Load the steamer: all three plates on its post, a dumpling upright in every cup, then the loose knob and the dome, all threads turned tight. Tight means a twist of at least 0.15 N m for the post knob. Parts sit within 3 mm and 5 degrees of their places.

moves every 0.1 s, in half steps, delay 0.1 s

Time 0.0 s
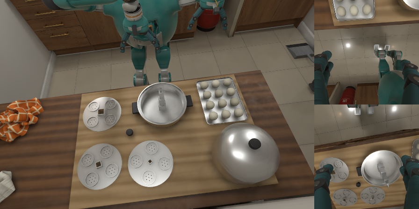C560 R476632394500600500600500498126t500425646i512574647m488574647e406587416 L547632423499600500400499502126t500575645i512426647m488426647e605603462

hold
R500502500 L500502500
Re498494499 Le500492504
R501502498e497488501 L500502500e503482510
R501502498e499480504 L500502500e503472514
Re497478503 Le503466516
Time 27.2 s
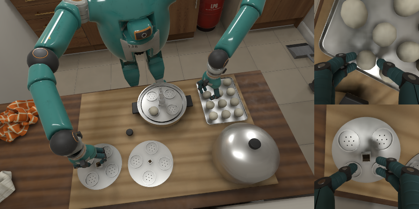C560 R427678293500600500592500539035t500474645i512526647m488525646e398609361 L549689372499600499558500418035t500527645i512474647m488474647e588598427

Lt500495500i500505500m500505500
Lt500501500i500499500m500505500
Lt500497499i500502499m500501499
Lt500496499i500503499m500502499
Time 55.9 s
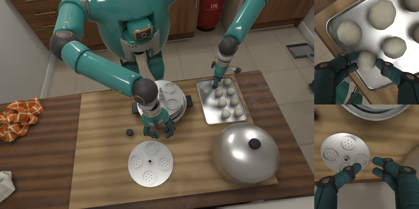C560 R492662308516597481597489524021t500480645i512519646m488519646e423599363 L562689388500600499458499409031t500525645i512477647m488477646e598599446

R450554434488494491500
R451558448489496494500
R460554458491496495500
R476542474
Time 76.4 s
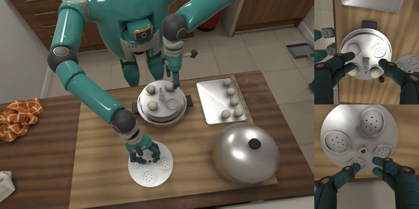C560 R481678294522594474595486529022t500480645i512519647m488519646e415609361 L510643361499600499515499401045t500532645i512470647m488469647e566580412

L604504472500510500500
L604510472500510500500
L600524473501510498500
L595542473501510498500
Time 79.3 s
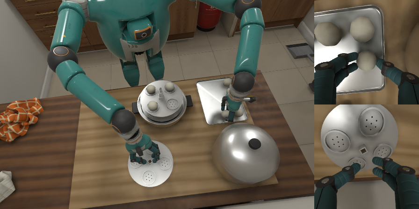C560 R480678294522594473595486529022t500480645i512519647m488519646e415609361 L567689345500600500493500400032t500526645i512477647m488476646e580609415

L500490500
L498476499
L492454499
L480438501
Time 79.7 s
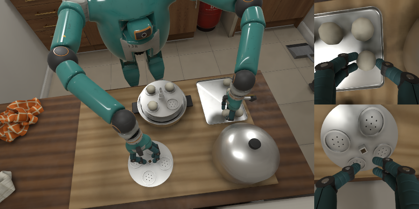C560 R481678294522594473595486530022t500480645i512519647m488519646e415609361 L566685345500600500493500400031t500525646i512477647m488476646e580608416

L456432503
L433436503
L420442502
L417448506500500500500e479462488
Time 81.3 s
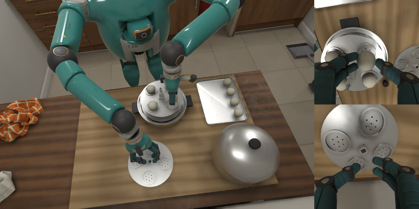C560 R480678294522594473595486529022t500480645i512519647m488519646e415609361 L506656350500600499492499400030t500525646i512477647m488476646e558590403

hold
hold
L502510501
L502522501e499504497
L502534501
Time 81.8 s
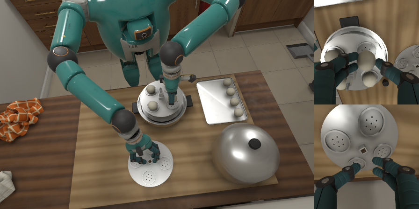C560 R480678294522594473595486529022t500480645i512519647m488519646e415609361 L506657350500600499492499400030t500525646i512477647m488476646e558590403

L500540500
L500534500t500499500i500501500m500501500
L500520500t500501500i500499500m500499500
L500508500t500502500i500498500m500497500
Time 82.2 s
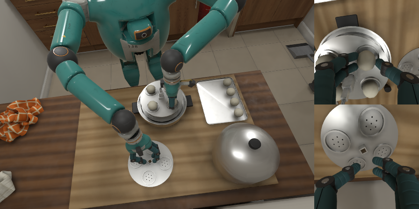C560 R480678294522594473595486529022t500480645i512519647m488519646e415609361 L506664350500600499492499400031t500525646i512477647m488476646e558593402

Lt500503500i500497500m500496500
Li500496500m500497500
Li500497500m500499500
R500502500 L500498500t500504500i500496500m500497500
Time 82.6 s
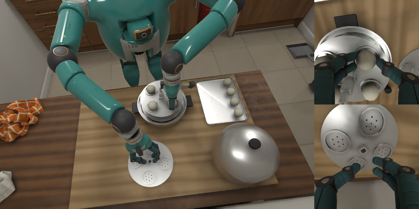C560 R480678294522594473595486529022t500480645i512519647m488519646e415609361 L506665350500600499492499400036t500527646i512474647m488473646e558594402

R500514500 L500488500t500504500i500496500m500496501
R500528500 L502474501
R500544500 L506462502m500498500
R498552499 L512454507500502500500
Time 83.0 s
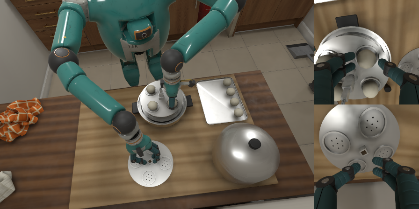C560 R481681294522594473595486530022t500480645i512519647m488519646e416611361 L506663350500600499492499400044t500531646i512470647m488470647e558592402

R498544499 L537462520502508501500
R500528500t500503500i500495500m500496500 L561474536502512501500
R502512501t500504500i500494500m500495500 L581486547500516500500
Rm500495500 L588494552500518500500
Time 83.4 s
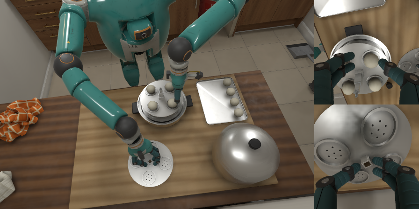C560 R480690293522594474595486529021t500480645i512518647m488518647e417617361 L514655354500600499487499401045t500532646i512469647m488470647e566588408

Rt500504500i500494499m500495500 L589500552500518500500e569492568
Rt500504500i500494499m500495500 L588502552502516501500
Rt500501500i500499499m500495500 L588500552502516501500
Rt500499500m500495500 L589504554502518501500
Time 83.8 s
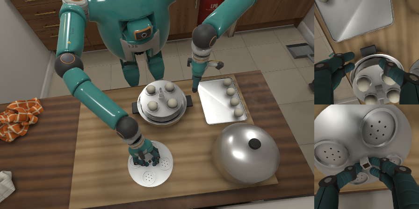C560 R480690294522594473595486529011t500484645i512514647m488512647e417617361 L535654367499600499472499404045t500532646i512469647m488469647e585587426

Rm500495500 L588508552501518498500
Ri500499500m500495500 L586516551501518498500
Rt500503499i500497499m500498499 L583530548500518500500
Rt500509497i500493498m500495497 L581542547500518500500
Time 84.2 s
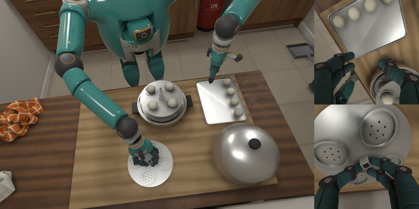C560 R480690294522594473595486530010t500484645i512514647m488507647e417617361 L552656376500600499461499408045t500532646i512469647m488469647e593589439

Rt500515494i500488495m500492495 L576554543501518498500
Rt500513495i500489496 L568562540503518499500
Rt500507498i500491497m500499500 L559564537502516501500e513514539
Rt500508497i500490496 L549558529500512500500e509506533
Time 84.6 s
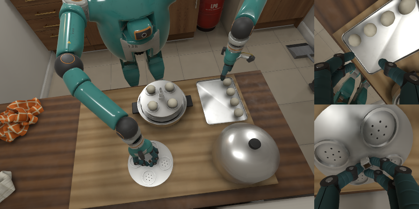C560 R480690294522594474595486529004t500487644i512514647m488501643e417617361 L569667385500600500449500414045t500532646i512469647m488469647e599593452

Ri500489496m500499500 L532546518498508499500
Rt500509496m500498499 L516530508
L505516504
hold
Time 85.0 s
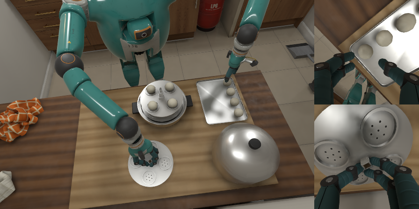C560 R480690294522594473595486529004t500487645i512514647m488502644e417617361 L577677390499600499443499418045t500532646i512469647m488469647e600595457

hold
hold
R500488500
R500472500
R502446507500504500500t500510496i500487495e488460498 L500500500
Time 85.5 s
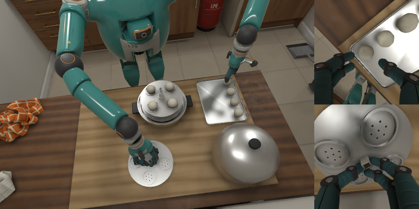C560 R480690294522594474595486529004t500487645i512514647m488501644e417617361 L577678390500600499444499417045t500532646i512469647m488469647e600595457

R505426521501506498500t500511496i500486495m500497499e480442497
R509414540501510498500t500513494i500485494m500496498
R510414555503516499500t500513494i500484493m500495498
R510418565503520499500t500513494i500483493
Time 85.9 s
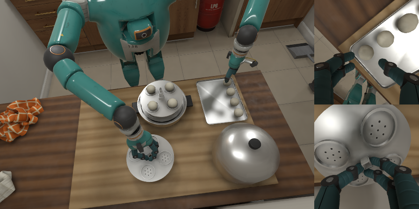C560 R482673300521594472596485524003t500487645i512514647m488501644e411602361 L577678390500600499444499417045t500532646i512469647m488469647e600595457

R513422569503520499500t500513494
R515424569503520499500e490434515
R514424571503520499500
R513424573503522499500
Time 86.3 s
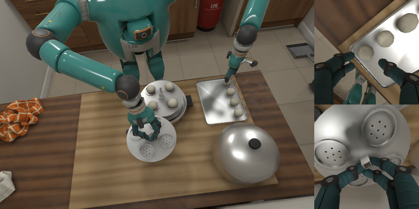C560 R484659313518594471598484510002t500488644i512514647m488500643e408591363 L577678390500600499444499417045t500532646i512469647m488469647e600595457

R515432576503522499500
R517440581503522499500
R517454587503522499500e510454519
R518478596503520499500e516458519
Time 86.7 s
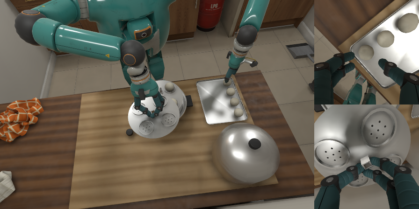C560 R488644329514594469598483494002t500488644i512514647m488500643e408580367 L577678390500600499444499417045t500532646i512469647m488469647e600595457

R519498599503520499500e522470515
R517510592503520499500e527478512
R515516580503518499500e526484510
R511510557501512498500e523488508
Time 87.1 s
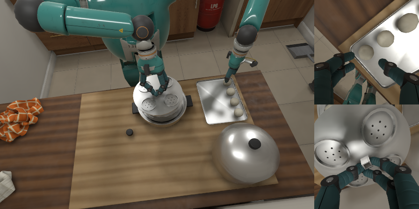C560 R491642350510594468596482479002t500488644i512514647m488500643e413573370 L577678390500600499444499417045t500532646i512469647m488469647e600595457

R506510534502506501500m500498499e516496504
R503502514
R500500504501502498500
hold
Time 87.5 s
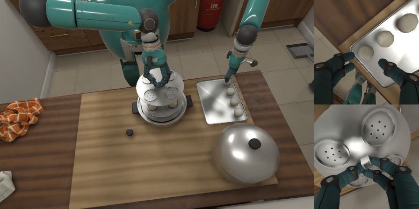C560 R493644358509594468595482473002t500488644i512514647m488500644e416571371 L577678390500600499444499417045t500532646i512469647m488469647e600595457

R500498500500500500500
hold
R502502501504496501500
R503506499504494500500
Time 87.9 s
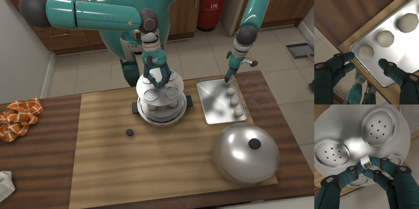C560 R493644359509594468594482473002t500488644i512514647m488500644e416571371 L577678390500600499444499417045t500532646i512469647m488469647e600595457

R503508499i500482492
R500508500502498501500
R499510502
R499510502
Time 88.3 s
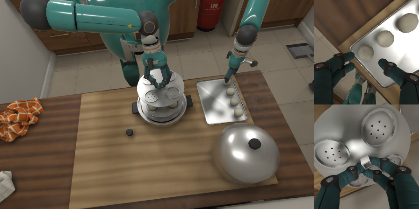C560 R494646358509595471595483475002t500488644i512514647m488500644e416573370 L577678390500600499444499417045t500532646i512469647m488469647e600595457

R500510500
R500510500
R500510500
R500508500
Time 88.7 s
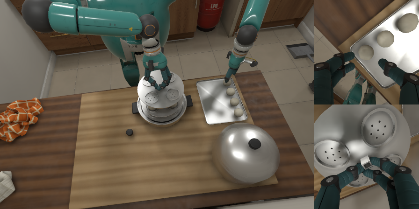C560 R494649358509595471595483475002t500488644i512514647m488500644e417574370 L577678390500600499444499417045t500532646i512469647m488469647e600595457

R500508500
R499510502
R499510502
R500510500
